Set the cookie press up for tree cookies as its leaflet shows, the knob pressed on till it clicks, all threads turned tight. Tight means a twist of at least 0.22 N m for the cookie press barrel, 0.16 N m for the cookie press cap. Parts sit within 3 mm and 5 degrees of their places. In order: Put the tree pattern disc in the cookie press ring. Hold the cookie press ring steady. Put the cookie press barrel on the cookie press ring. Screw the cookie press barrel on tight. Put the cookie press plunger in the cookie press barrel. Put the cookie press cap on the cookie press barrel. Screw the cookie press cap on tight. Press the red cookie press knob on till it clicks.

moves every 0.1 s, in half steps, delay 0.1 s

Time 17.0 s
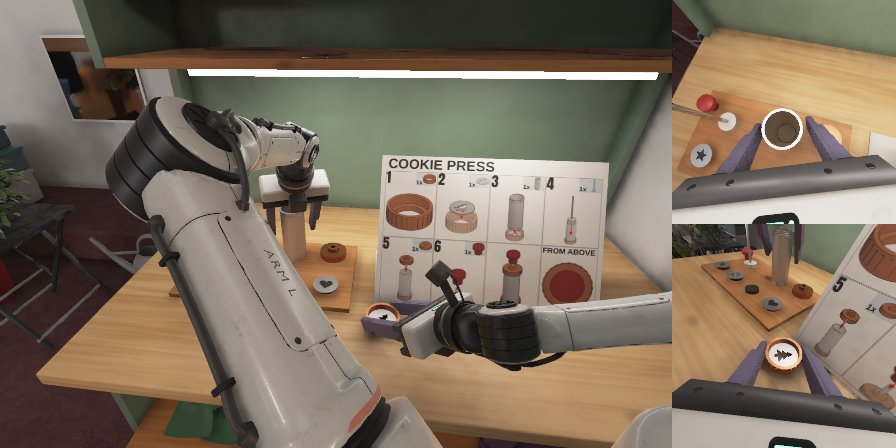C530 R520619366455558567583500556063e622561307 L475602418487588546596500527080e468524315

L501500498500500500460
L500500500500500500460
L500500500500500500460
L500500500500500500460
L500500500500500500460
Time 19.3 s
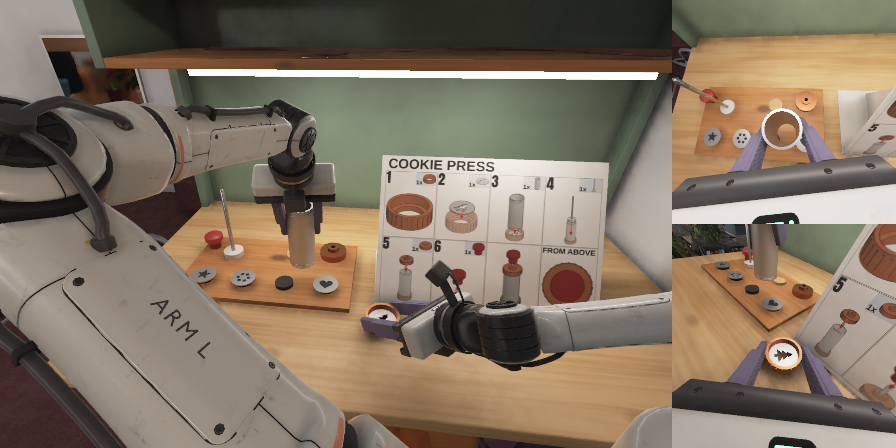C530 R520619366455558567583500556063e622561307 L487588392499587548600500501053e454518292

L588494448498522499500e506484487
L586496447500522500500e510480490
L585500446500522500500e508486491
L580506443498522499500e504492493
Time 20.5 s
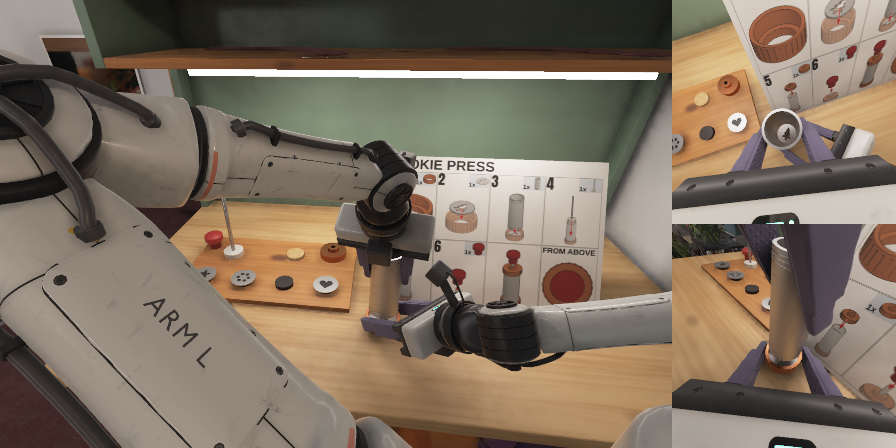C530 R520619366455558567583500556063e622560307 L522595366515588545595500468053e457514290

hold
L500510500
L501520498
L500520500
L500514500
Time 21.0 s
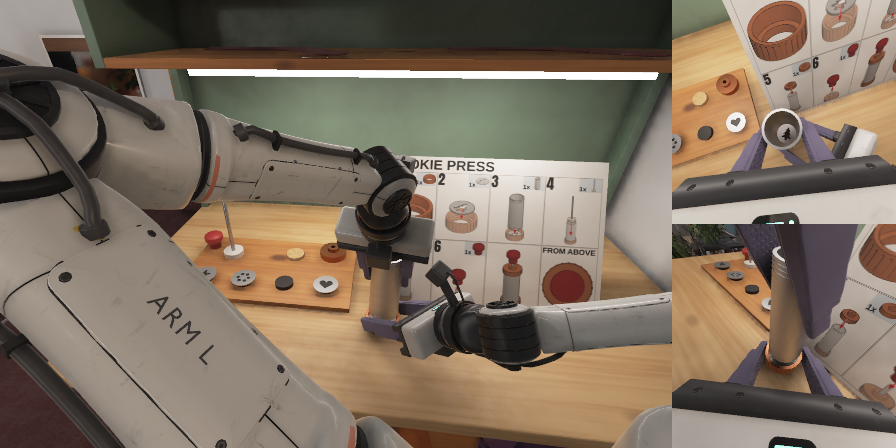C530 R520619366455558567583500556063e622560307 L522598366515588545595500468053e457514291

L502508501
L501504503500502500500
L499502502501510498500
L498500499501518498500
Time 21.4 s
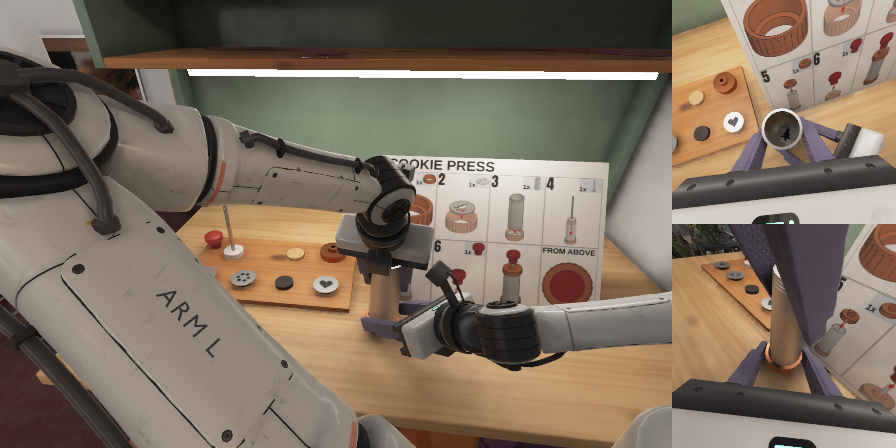C530 R520619366455558567583500556063e622561307 L522600367516588545594500466053e456515292

L499498497500520500500
L501498496502520501500
L503500495502520501500
L505500496500522500500
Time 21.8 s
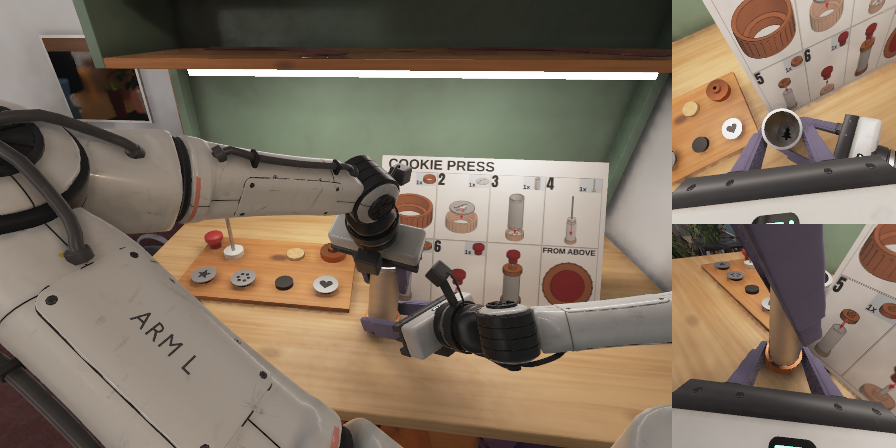C530 R520619366455558567583500556063e622561307 L522600366523588542588500452053e451521291

L506500499500522500500
L504500501500520500500
L503498502500520500500
L501498503498522499500
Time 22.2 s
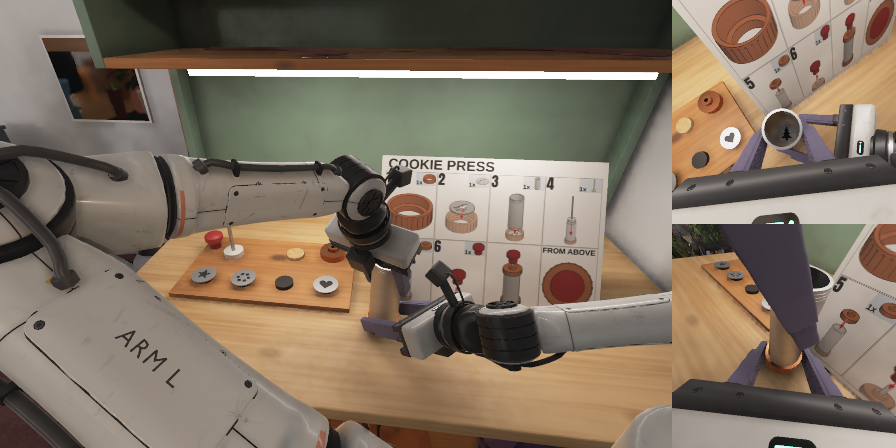C530 R520619366455558567583500556063e622560307 L523600366529588538579501438053e448526292

L500502500501522498500
L499502497501520498500
L499504497
L501506498
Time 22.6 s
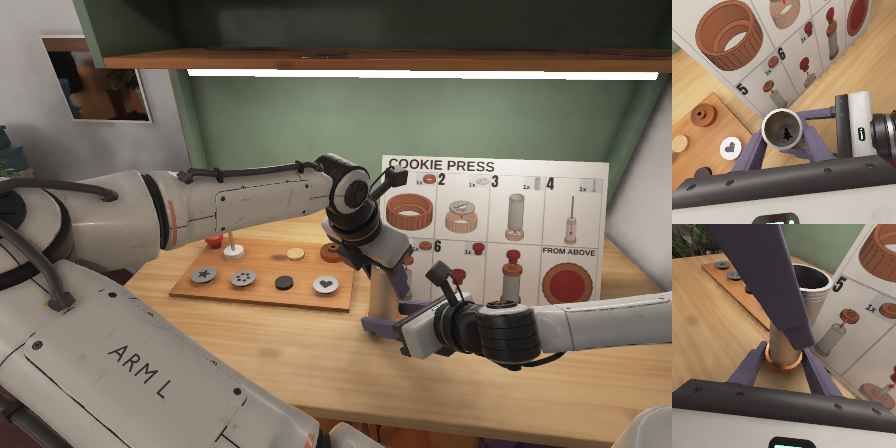C530 R520619366455558567583500556063e622560307 L523600366535588533568500427053e446532292

hold
L500500500500500500500
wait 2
L500500500500500500515
hold
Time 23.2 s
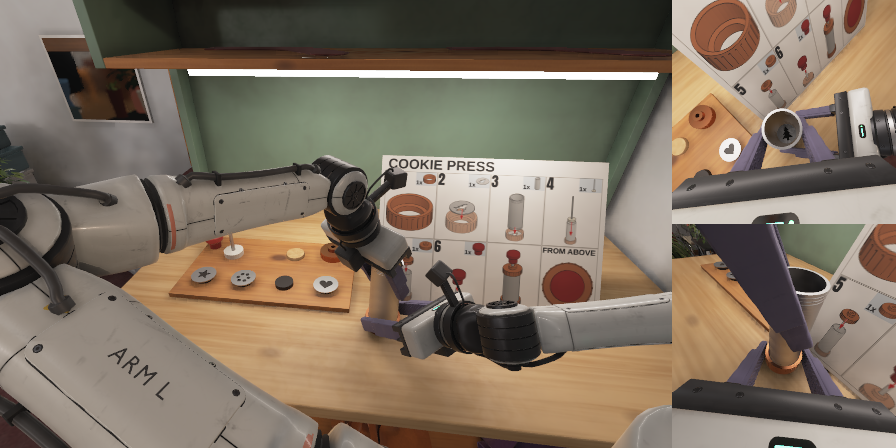C530 R520619366455558567583500556063e622561307 L523601366535588533568500427053e446532292

hold
hold
hold
hold
L497498501493494507500
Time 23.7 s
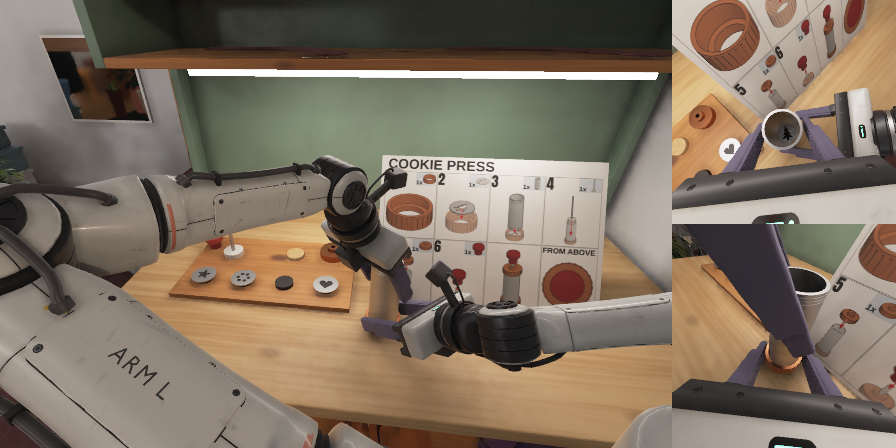C530 R520619366455558567583500556063e622561307 L523601366535588533568500427068e446532292

L494490498479484520500
L495484497471478529500
L495482497468476529500
L494480494468474526500
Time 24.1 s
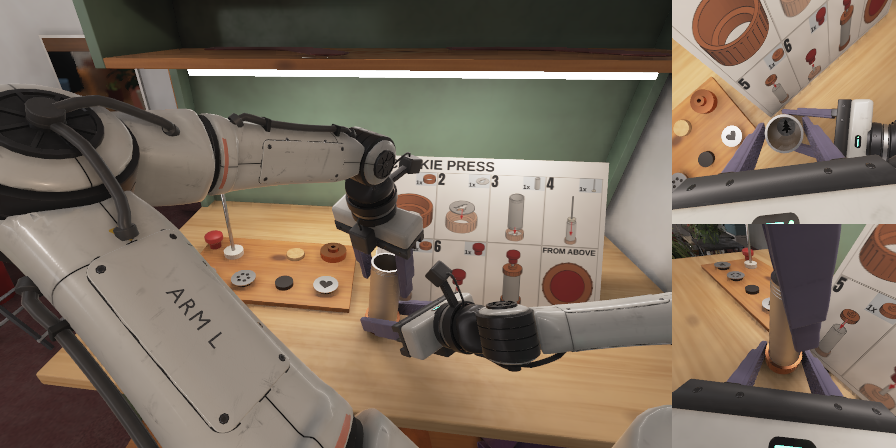C530 R520619366455558567583500556063e622561307 L522598365514597518578500438068e462516300

L496478492466474525500e572478551
L497484493473480518479e546502546
hold
L498498499497498501500
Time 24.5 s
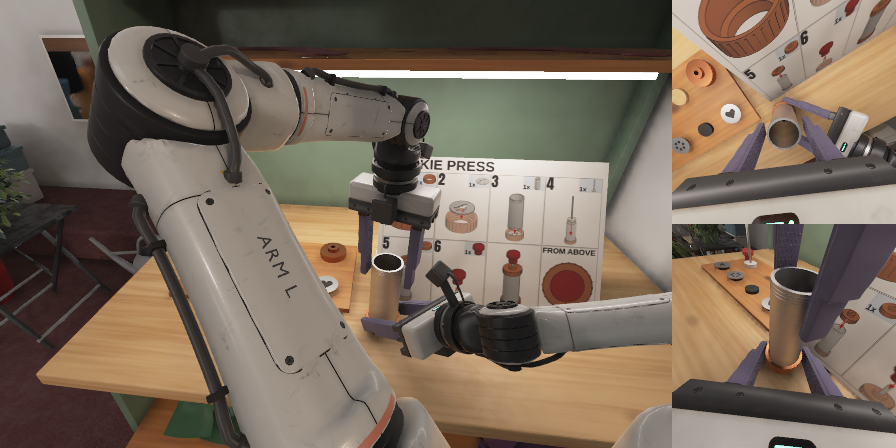C530 R520619366455558567583500556063e622560307 L521595364500600500586500450062e472513308

hold
hold
hold
L500500500500524500500e487518508
L500500500500566500490
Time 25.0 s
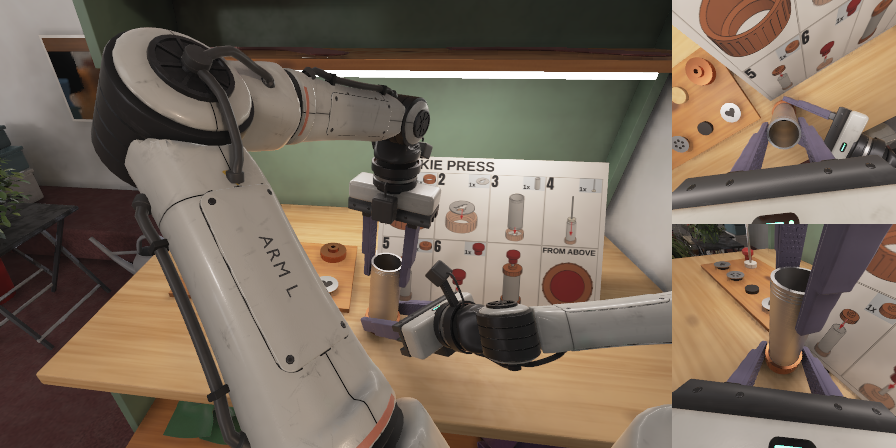C530 R520619366455558567583500556063e622560307 L521595364500600500585500448053e471515309

L499500502500594500500
L500500500500602500500
L500500500500602500500
L500500500500602500500
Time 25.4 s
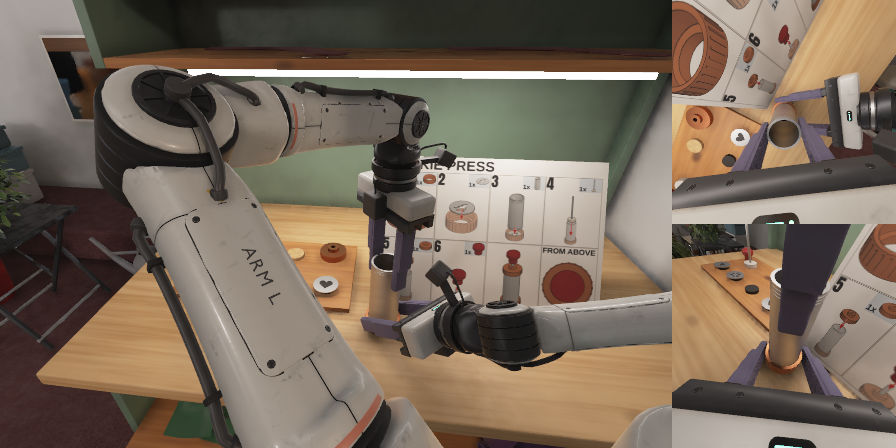C530 R520619366455558567583500556063e622560307 L521595364500600500531500405053e468520312

L500500500500602500500
L500500500500602500500
L499500502500602500500
L499500502500602500500
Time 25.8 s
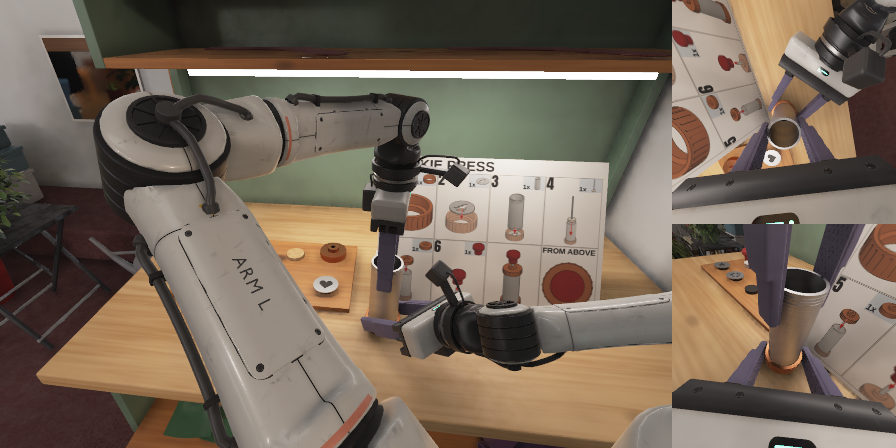C530 R520619366455558567583500556063e622561307 L521595364500600500454500411053e466524313

L499500502500602500500
L499500502500602500500
L500500500502602501500
L500500500502602501500
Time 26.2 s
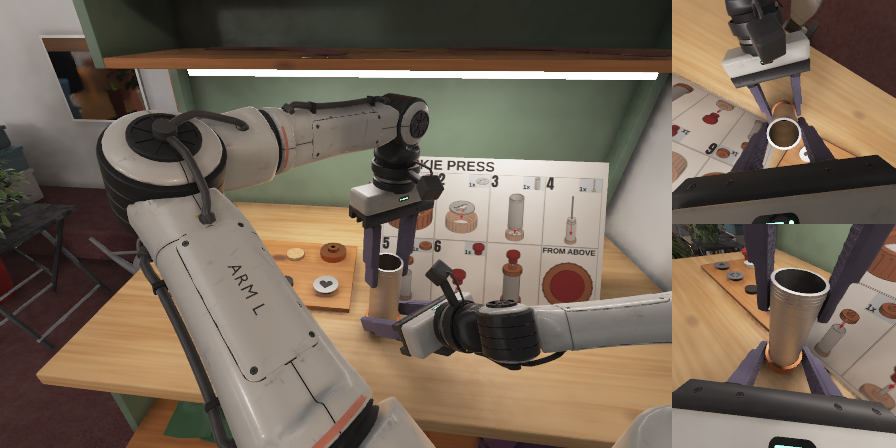C530 R520619366455558567583501556063e622561307 L521595364500600499405500470053e465527315

L500500500500602500500
L499500502500602500500
L499500502500578500516
L500500500500536500500
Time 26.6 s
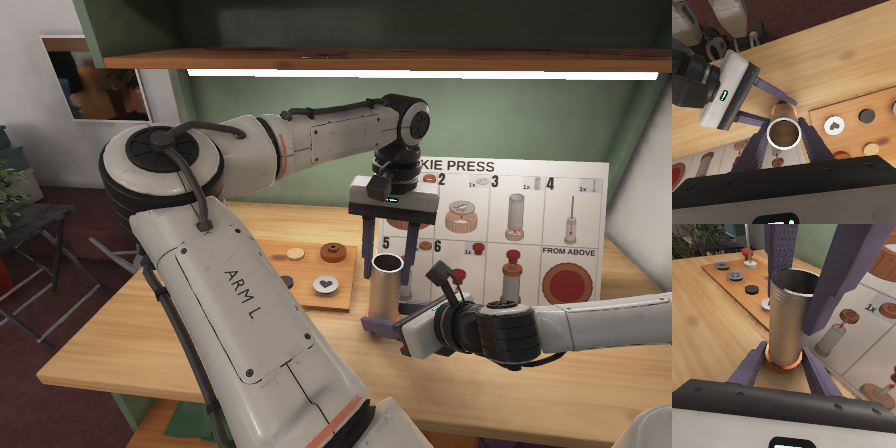C530 R520619366455558567583501556063e622561307 L521595364500600499410500544053e464530315

hold
hold
L500500500
hold
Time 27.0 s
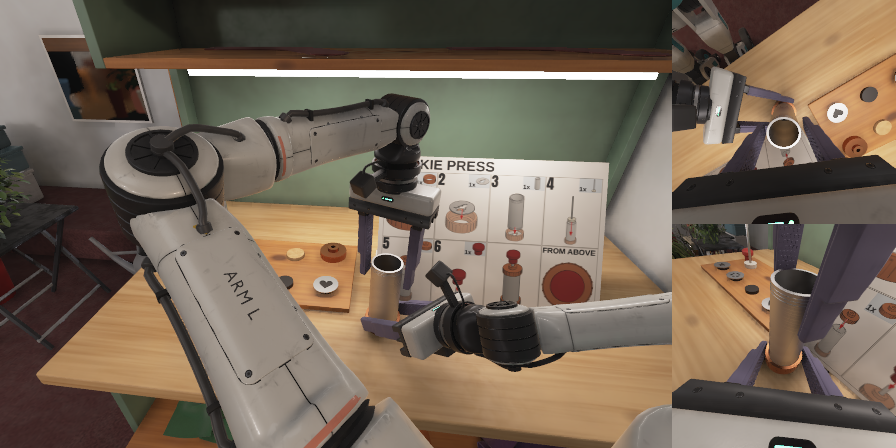C530 R520619366455558568583500556063e622561307 L521595364500600499414500551069e464530316

L500500500500474500500
L500500500500428500500
L500500500502396501500
L500500500502388501500
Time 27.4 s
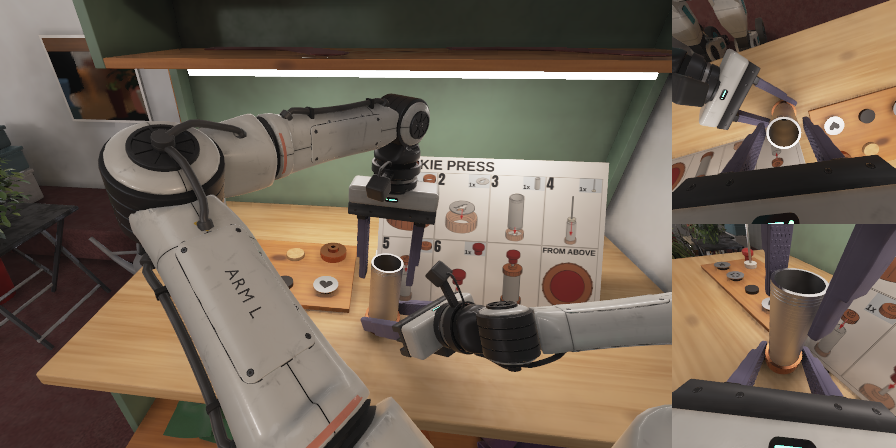C530 R520619366455558568583500556063e622561307 L521595364500600500400500506069e465528315

L500500500500386500500e502490494
L500500500500386500500
L500500500500386500500
L501498498500386500500
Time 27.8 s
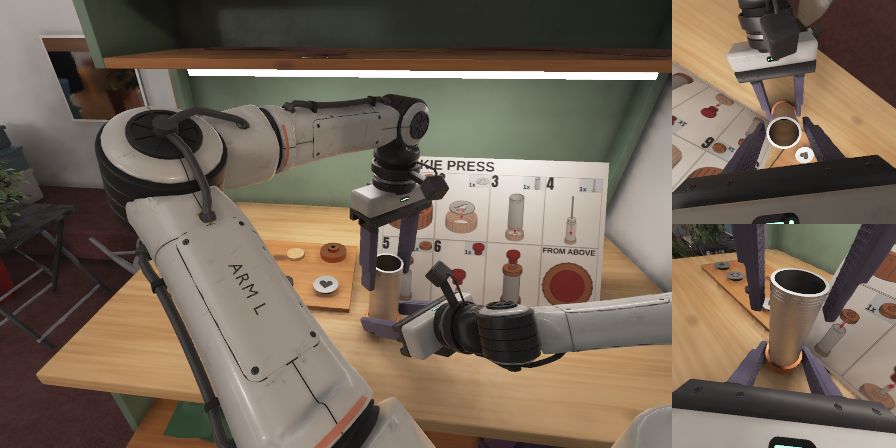C530 R520619366455558567583500556063e622561307 L521595364500600500431500427069e466524313

L500500500500388500500
L500500500500388500500
L500500500500386500500
L500500500500386500500
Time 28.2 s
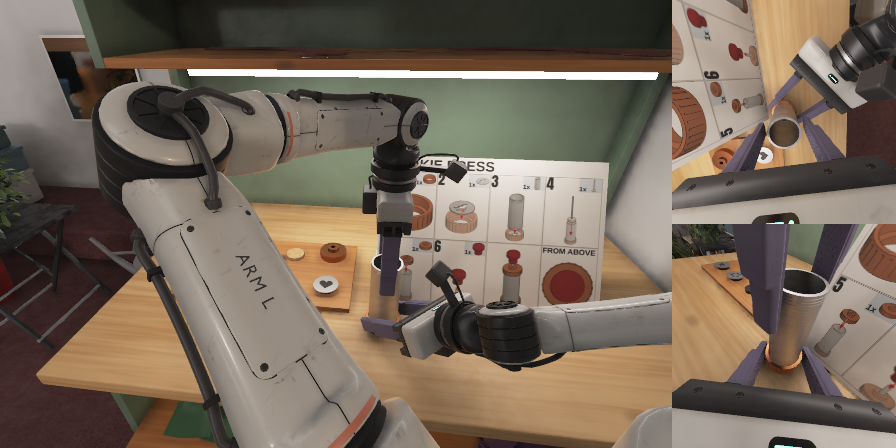C530 R520619366455558567583500556063e622561307 L521595364501600500512500401069e468520311

L500500500499386502500
L500500500500386500500e506494499
L500500500500388500500
L500500500500388500500e500500500
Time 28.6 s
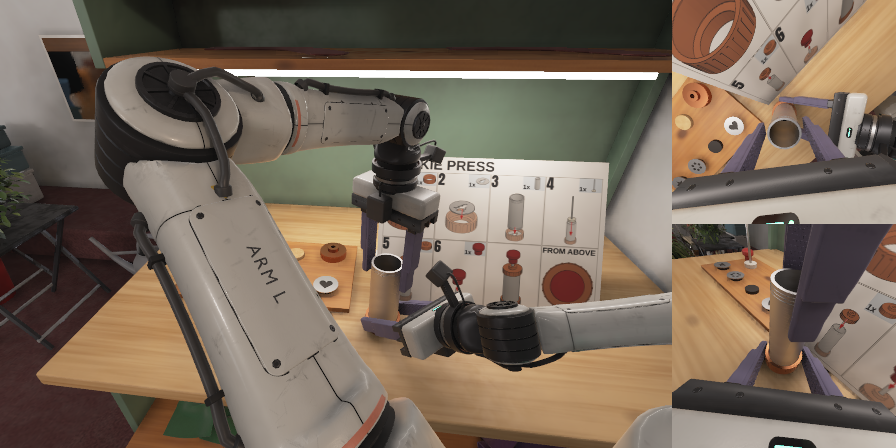C530 R520619366455558568583500556063e622561307 L521595364500600500584500446069e470517310

L502498501500386500500e499502502
L500502500500386500500e499502502
L500500500500386500500e499502502
L500500500500386500500e500500500
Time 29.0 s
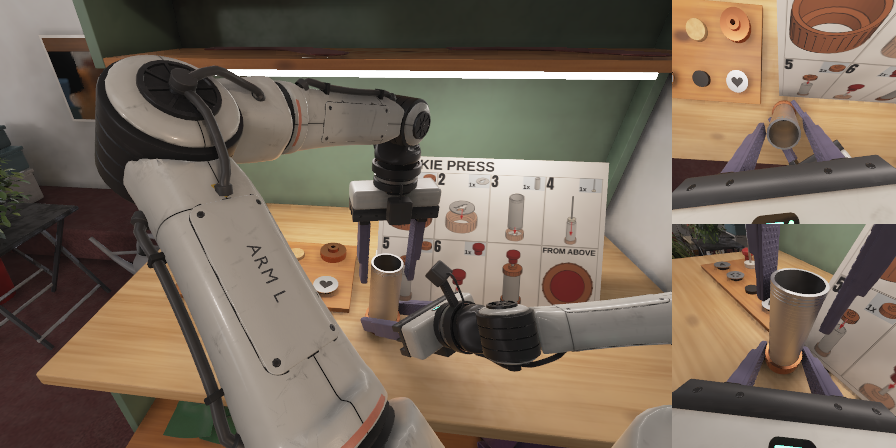C530 R520619366455558567583500556063e622561307 L521595364500600500595500530069e470517310

L500500500500386500500e497504501
L500500500500388500500e498500499
L498500499500388500500e497502501
L500500500500386500500
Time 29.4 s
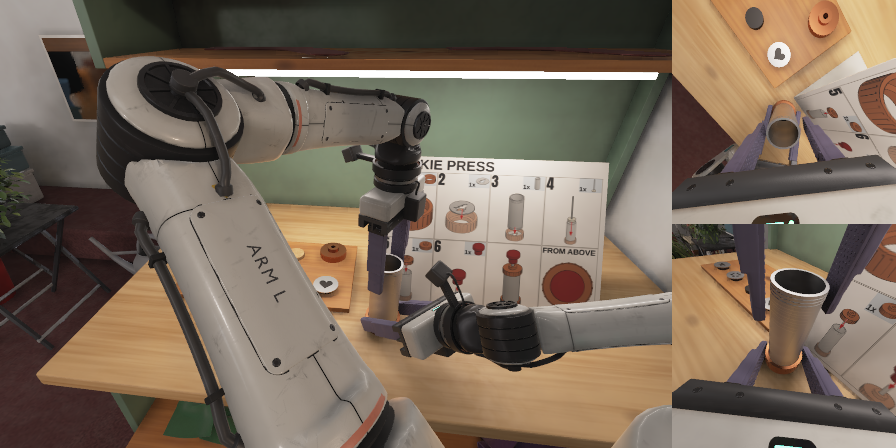C530 R520619366455558567583500556063e622561307 L521595364500600500539500592069e470517310

L500500500500386500500
L500498500500386500500
L500500500500412500500
L500500500500460500500
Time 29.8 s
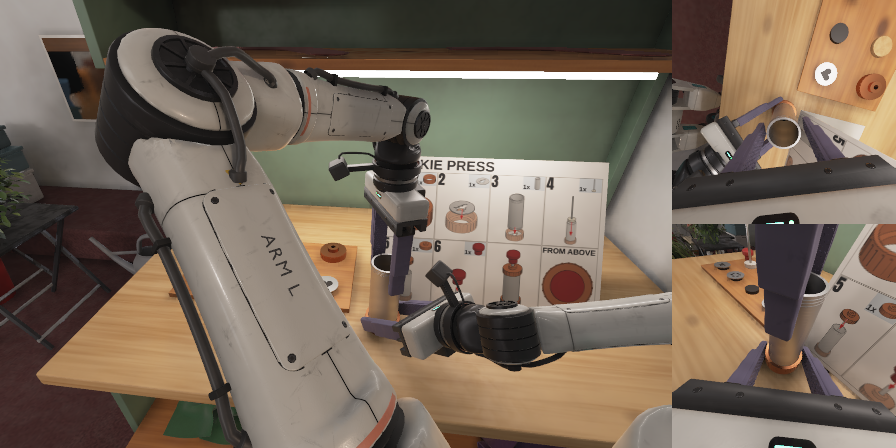C530 R520619366455558567583500556063e622561307 L521595364500600500460500592069e473512309

Le496504499
hold
L500500500500500500500
hold
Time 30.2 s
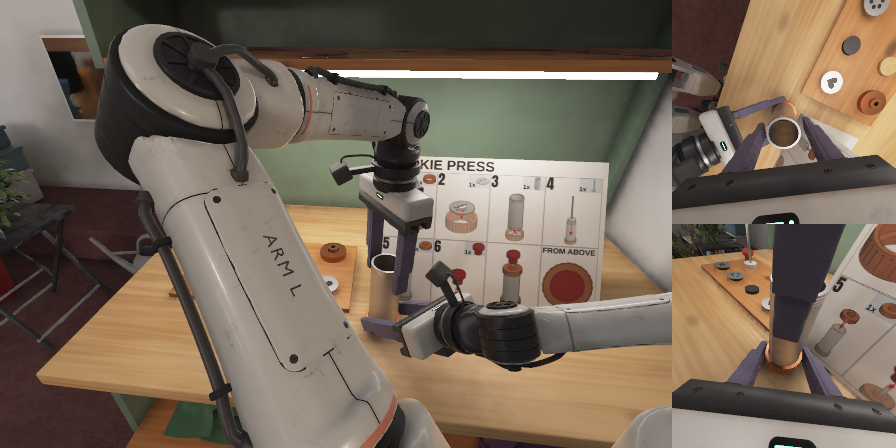C530 R520619366455558567583500556063e622561307 L521595364500600499457500590069e473513309

hold
L500500500502500501478
hold
hold
hold
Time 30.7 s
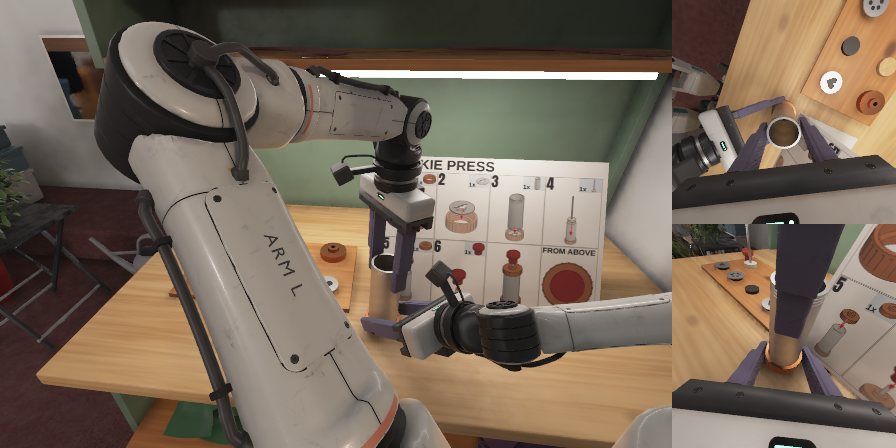C530 R520619366455558567583500556063e622561307 L521595364499600500457500590053e473512308

hold
hold
L500500500500526500500
L500502500498572499490
L500502500498602499500
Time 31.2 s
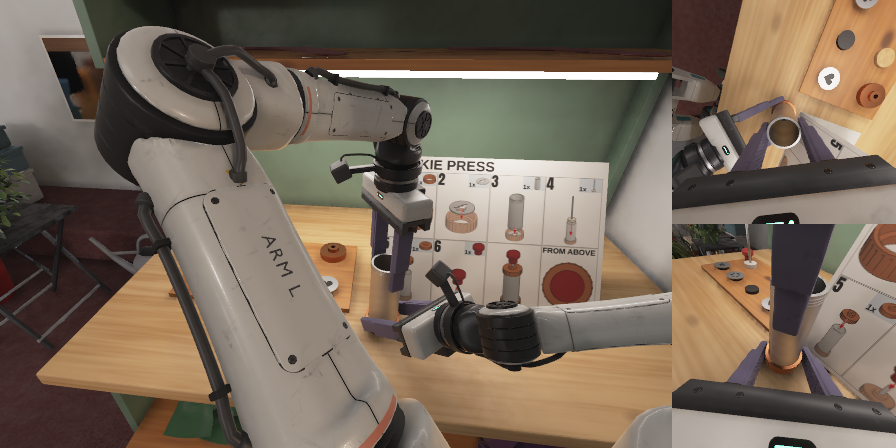C530 R520619366455558567583500556063e622561307 L521595364499600500481500598053e472514309

L500502500500612500500
L500502500500612500500
L500502500498612499500
L499502502498612499500
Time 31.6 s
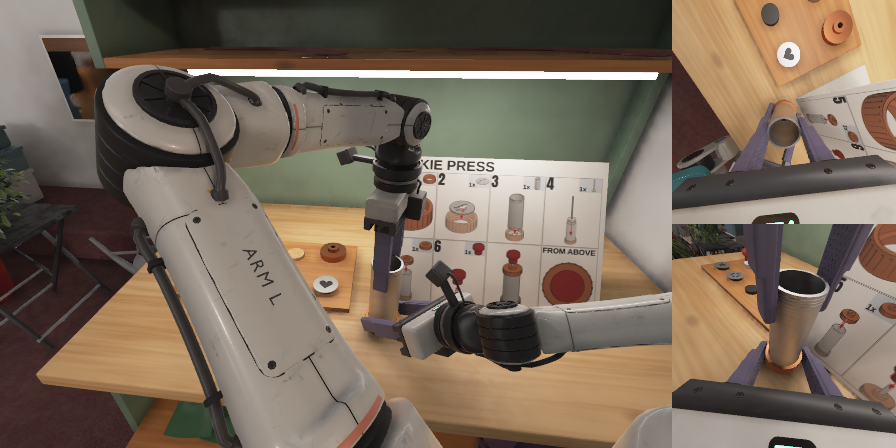C530 R520619366455558567583500556063e622561307 L521595364500600500562500578053e468520311

L500502500500612500500
L500502500500612500500
L500502500500612500500
L500502500500612500500e490524510
